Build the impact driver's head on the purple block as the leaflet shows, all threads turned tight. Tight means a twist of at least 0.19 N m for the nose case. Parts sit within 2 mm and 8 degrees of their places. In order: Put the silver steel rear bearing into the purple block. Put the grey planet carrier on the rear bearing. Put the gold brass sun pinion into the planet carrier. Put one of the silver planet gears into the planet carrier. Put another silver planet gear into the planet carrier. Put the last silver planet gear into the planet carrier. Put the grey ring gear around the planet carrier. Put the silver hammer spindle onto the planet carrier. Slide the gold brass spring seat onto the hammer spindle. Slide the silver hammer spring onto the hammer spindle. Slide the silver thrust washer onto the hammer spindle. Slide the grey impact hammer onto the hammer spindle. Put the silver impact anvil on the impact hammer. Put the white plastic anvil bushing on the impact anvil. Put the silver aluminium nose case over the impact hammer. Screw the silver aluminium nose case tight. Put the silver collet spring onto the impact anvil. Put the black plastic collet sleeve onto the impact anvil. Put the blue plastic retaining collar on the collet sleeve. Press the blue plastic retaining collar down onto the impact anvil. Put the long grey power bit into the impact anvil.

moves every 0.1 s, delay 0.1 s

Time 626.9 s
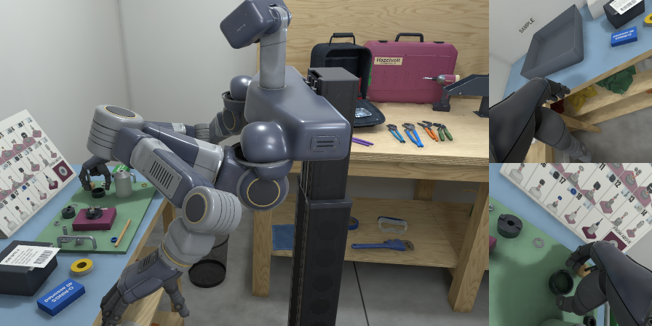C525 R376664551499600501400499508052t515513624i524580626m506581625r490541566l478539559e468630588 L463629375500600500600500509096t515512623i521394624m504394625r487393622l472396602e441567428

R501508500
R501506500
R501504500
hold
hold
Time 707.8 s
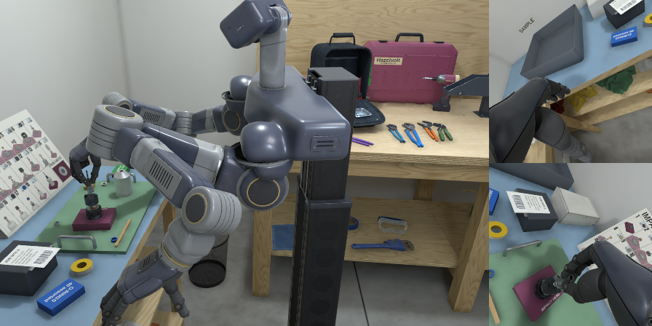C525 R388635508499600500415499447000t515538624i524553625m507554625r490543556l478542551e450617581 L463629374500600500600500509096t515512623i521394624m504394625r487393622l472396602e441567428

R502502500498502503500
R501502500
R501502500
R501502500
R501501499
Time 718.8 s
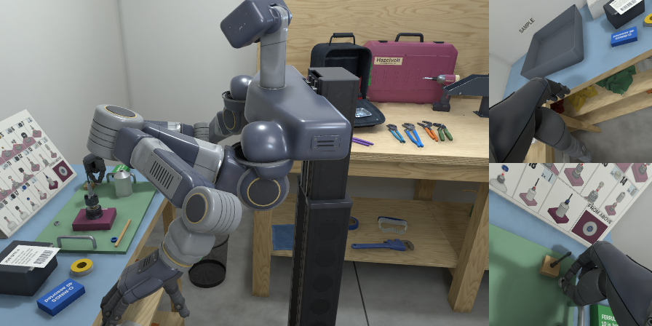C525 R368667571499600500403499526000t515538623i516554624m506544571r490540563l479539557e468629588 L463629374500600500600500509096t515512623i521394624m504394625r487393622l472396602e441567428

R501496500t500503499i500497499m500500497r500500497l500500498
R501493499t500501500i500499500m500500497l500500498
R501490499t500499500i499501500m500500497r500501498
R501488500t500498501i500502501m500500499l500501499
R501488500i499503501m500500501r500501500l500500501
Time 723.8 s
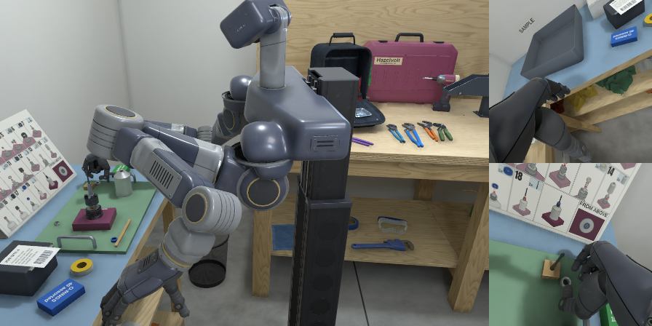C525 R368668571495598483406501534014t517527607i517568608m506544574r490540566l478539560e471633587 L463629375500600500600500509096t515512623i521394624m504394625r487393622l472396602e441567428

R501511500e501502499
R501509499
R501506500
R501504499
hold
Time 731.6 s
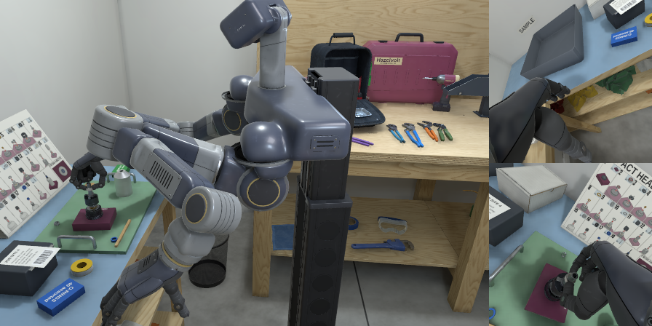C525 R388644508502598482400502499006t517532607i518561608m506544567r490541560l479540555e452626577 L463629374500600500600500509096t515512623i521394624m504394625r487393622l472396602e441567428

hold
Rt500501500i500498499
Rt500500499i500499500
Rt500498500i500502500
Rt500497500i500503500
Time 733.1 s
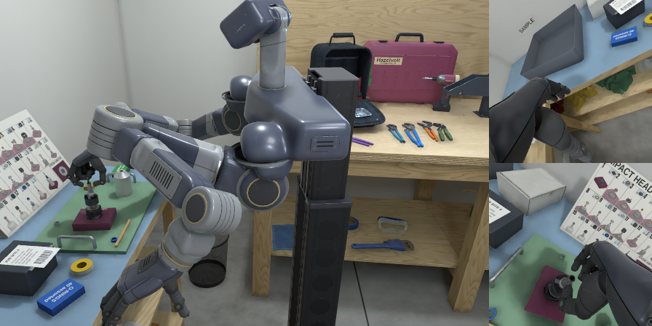C525 R387640508502598482400502499015t517526606i517568608m506543574r490540565l479539559e451623578 L463629374500600500600500509096t515512623i521394624m504394625r487393622l472396602e441567428

R501486500
hold
hold
hold
R501499500t500499501i500501502m500500501
Rt501494509i500508511m499501512
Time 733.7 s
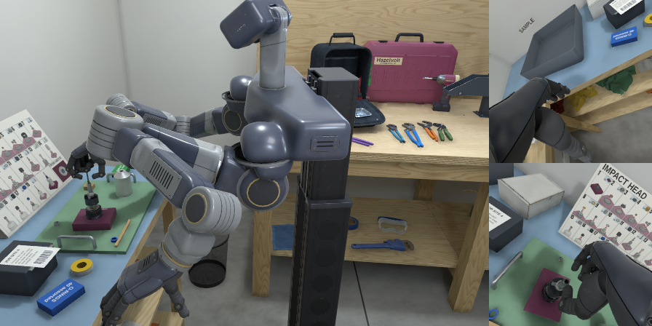C525 R388635508502598482400502499015t517526606i517568607m506543574r490540566l479539559e449620577 L463629374500600500600500509096t515512623i521394624m504394625r487393622l472396602e441567428

Rt500481517i501523518m498513534
Rt499469516i504532514m499544548
Rt500469508i505525506m501558538
Rt498481501i506511500m502549518
Rt498491498i504505499m502527502
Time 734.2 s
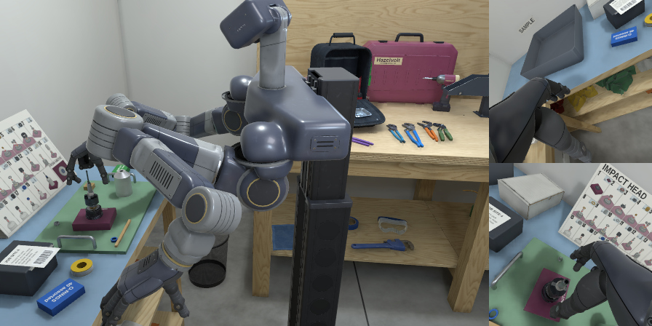C525 R388635508502598482400502499088t517493625i521603625m505590626r490540566l479539559e449620577 L463629374500600500600500509096t515512623i521394624m504394625r487393622l472396602e441567428

hold
Rm500504499
hold
R501497502500499500500t500508501i500490501m500492500
R502493505501497500500t500512501i500485501m500488500
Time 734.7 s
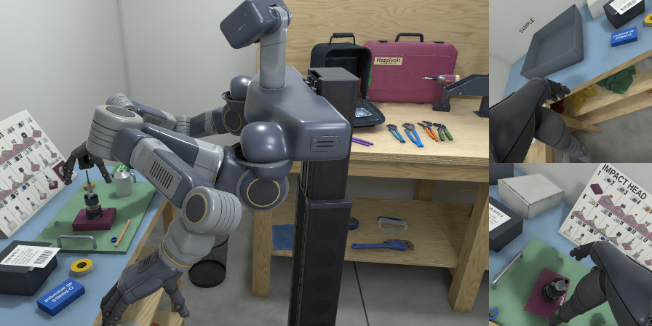C525 R388634508503598482400502499096t515488623i524605624m507606625r490540566l479539559e449620577 L463629374500600500600500509096t515512623i521394624m504394625r487393622l472396602e441567428

R503491511501492500500t500514501i500486500m500488500
R505491517502486501500t500513500i500490500m500488500
R506492523502482501500t500506500i500495500m500495500e515497517
R507494528503479501500t500505500i500497500m500495500
R507497531503477502500t500503500m500499500
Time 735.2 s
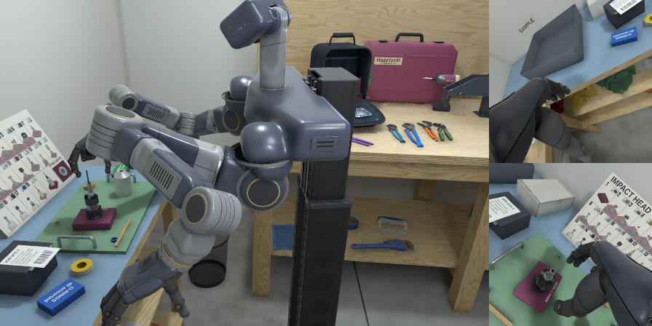C525 R389630517505599487403502475068t515505624i524587625m507590625r490540566l479539559e453619583 L463629374500600500600500509096t515512623i521394624m504394625r487393622l472396602e441567428

R508500532503476502500t500508500i500497500m500497500r500500499l500500499
R508501532503475502500t500502500i500499500m500499500r500500501l500500501
R509503532503474502500t500499500m500497500
R509506533503474503500i500501500r500500501l500500501
R508509533503475503500e513502507
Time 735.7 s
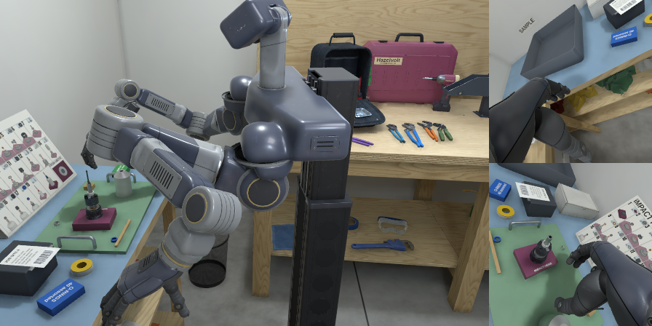C525 R393631535505600495425501434062t515509624i524585625m506587625r490540567l479539560e463621590 L463629374500600500600500509096t515512623i521394624m504394625r487393622l472396602e441567428

R508512532502476503500e510501505
R508516530502476503500e508503503
R507519525502480503500
R506521519501485502500
R504521513501490501500
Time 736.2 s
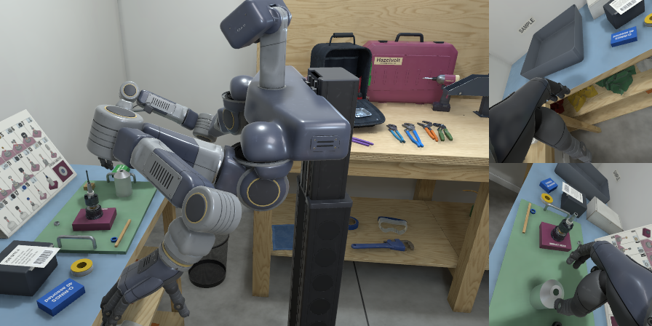C525 R396640552501600499459500409063t515508624i524586625m506586625r490540567l479539560e469624593 L463629375500600500600500509096t515512623i521394624m504394625r487393622l472396602e441567428

R502518506501494501500
R502512501
hold
R501500500
hold
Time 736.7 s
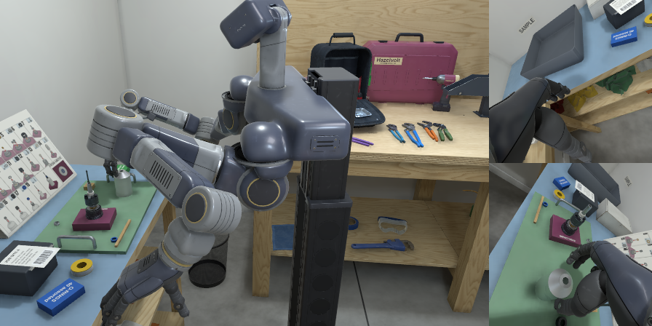C525 R397647555500600500466500406063t515508624i524586625m506586625r490540567l479539560e471627592 L463629375500600500600500509096t515512623i521394624m504394625r487393622l472396602e441567428

hold
R501499499
hold
R501499498
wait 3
R501504499
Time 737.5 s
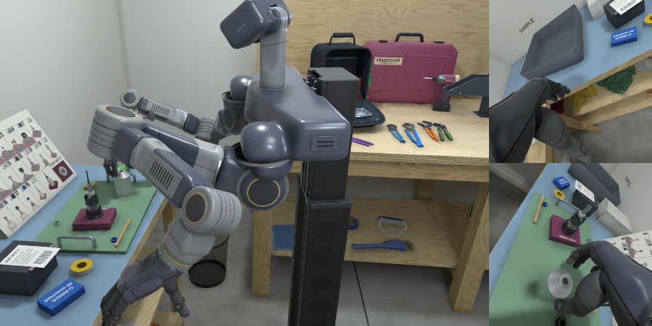C525 R397647554500600500466500406063t515508624i524586625m506586625r490540567l479539560e471627592 L463629375500600500600500509096t515512623i521394624m504394625r487393622l472396602e441567428

R501509499
R501511499
R501512500
R501511500
R501508500e502501500
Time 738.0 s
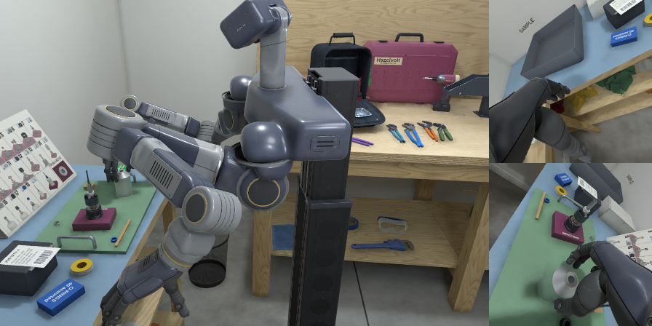C525 R397653554500600500466500406063t515508624i524586625m506586625r490540567l479539560e472630591 L463629375500600500600500509096t515512623i521394624m504394625r487393622l472396602e441567428

R501505500
R501503500
R501502499
hold
hold
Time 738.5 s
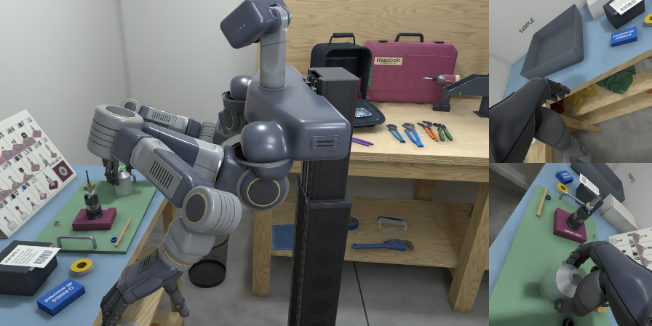C525 R397655554500600500466500406063t515508624i524586625m506586625r490540567l479539560e473631591 L463629375500600500600500509096t515512623i521394624m504394625r487393622l472396602e441567428

hold
Rt500505500i500495500m500495500
hold
Rt500505500i500495500m500495500
Rt500505500i500495500m500495500
Rt500499500i500495500m500495500
Rt500499500i500495500m500495500
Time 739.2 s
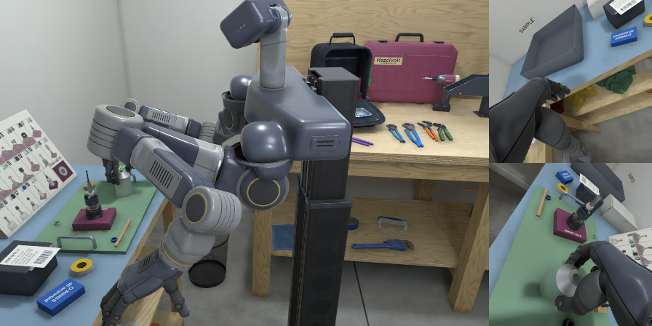C525 R397655554500600500466500406053t515512624i524580625m506580626r490540567l479539560e473631590 L463629375500600500600500509096t515512623i521394624m504394625r487393622l472396602e441567428

Rt500505500i500499500m500498499r500500499l500500499
Rt501515499i499497500m500497499r500500497l500500498
Rt501523497i499494499m500494498l501500497
Rt501522497i499491499m500491498r500500497
Rt501521496i499489498m500488497r500500497l501501497
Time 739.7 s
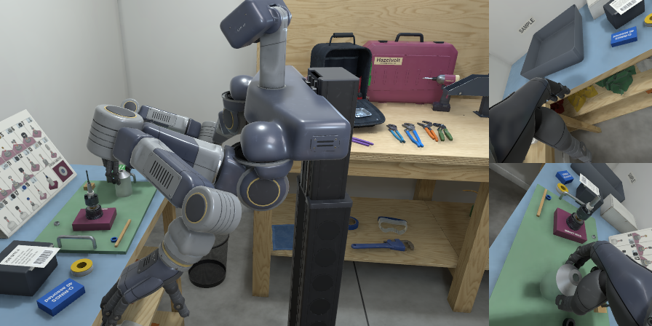C525 R397655554500600500466500406049t515514624i524578626m506578625r490540564l479539558e473631590 L463629375500600500600500509096t515512623i521394624m504394625r487393622l472396602e441567428

Ri499488498r500500497
R501497500r500500497l501501498
R501494500r500500497l500500498
R501488499500499500500
R501481497r500501497l500500498
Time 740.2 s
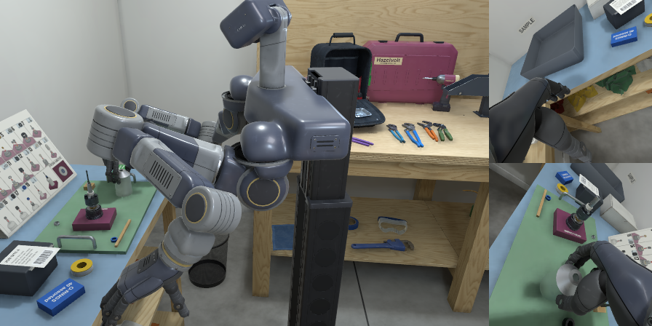C525 R397654554500600500466500406048t515514624i524577625m507578625r490540560l479540555e473630591 L463629375500600500600500509096t515512623i521394624m504394625r487393622l472396602e441567428

R500475494500498500500
R499471489500496500500
R497468482500493500500r499501498l500501499
R496466476500490500500e476477497
R495466471500489500500e473475494
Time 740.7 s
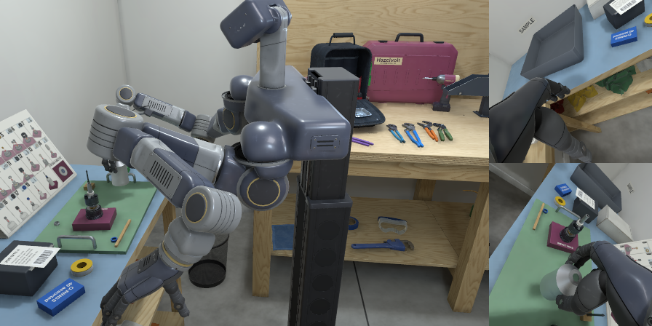C525 R396641549500600500473500404048t515514624i524577625m507578625r490541557l479540552e466623591 L463629375500600500600500509096t515512623i521394624m504394625r487393622l472396602e441567428

R494468467500487500500t502521496r500502499l500501499e471476489
R494472464500486500500
R494474463500486500500
R493477462500485500500
R493479462500485501500
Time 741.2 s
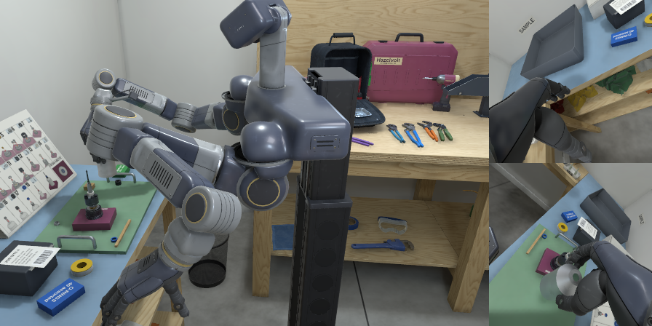C525 R392624531500600500497500400048t515514624i524577625m507578625r490543556l478542551e450610584 L463629375500600500600500509096t515512623i521394624m504394625r487393622l472396602e441567428

R493483463500485501500e474479473
R494487466500486500500
R495492471500489500500
R497498476500491500500
R498504484500494500500
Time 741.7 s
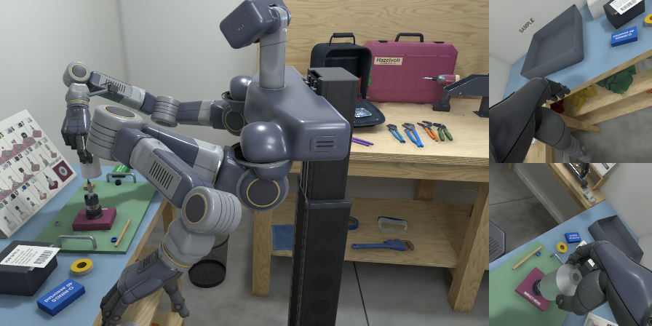C525 R388616512500600500524500403048t515514624i524577625m507578625r490543556l478542551e437601569 L463629374500600500600500509096t515512623i521394624m504394625r487393622l472396602e441567428

R500507494
R501506500
R501502501499500501500
hold
hold
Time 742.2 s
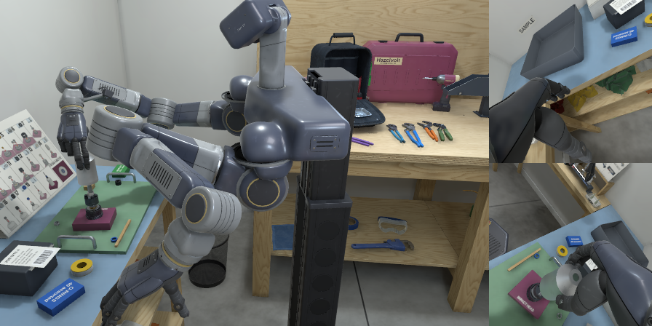C525 R388619508500600500530500404048t515514624i524577625m507578625r490543556l478542551e435601565 L463629374500600500600500509096t515512623i521394624m504394625r487393622l472396602e441567428

hold
hold
R502500501
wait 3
R501502500
R502505500
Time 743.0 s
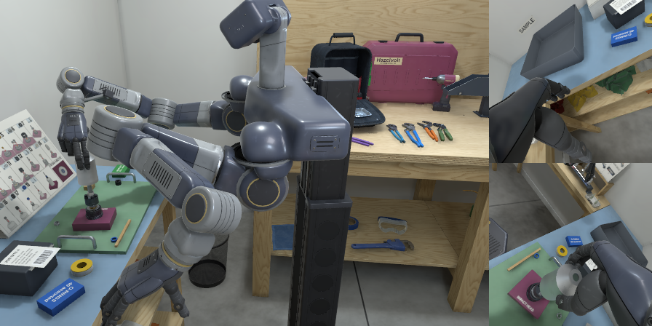C525 R388619508500600500529500404048t515514624i524577625m507578625r490543556l478542551e436602566 L463629374500600500600500509096t515512623i521394624m504394625r487393622l472396602e441567428

R502510501
R501514501
R501518500
R502521500e502509502
R502522500e503510502
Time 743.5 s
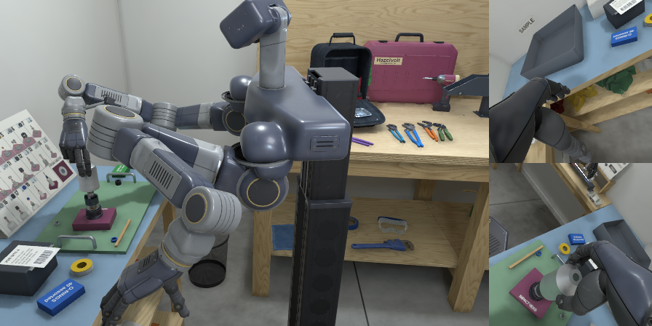C525 R388626508500600500529500404048t515514624i524577625m507578625r490543556l478542551e437606566 L463629374500600500600500509096t515512623i521394624m504394625r487393622l472396602e441567428

R501522500500500500500e503511500
R501519500e502510499
R501515500e502507500
R501510500
R502507500
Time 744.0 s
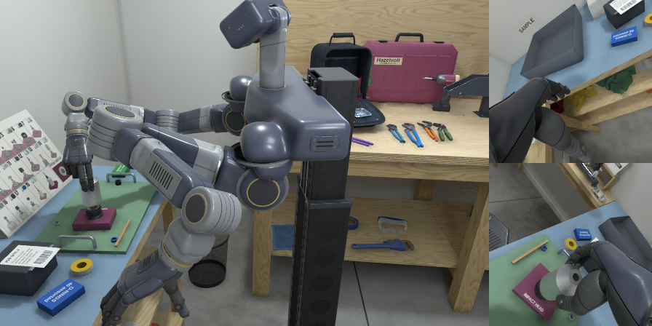C525 R388637508500600500530500404048t515514624i524577625m507578625r490543556l478542551e439612567 L463629374500600500600500509096t515512623i521394624m504394625r487393622l472396602e441567428

hold
R501500500
hold
hold
R501500500
R501502500
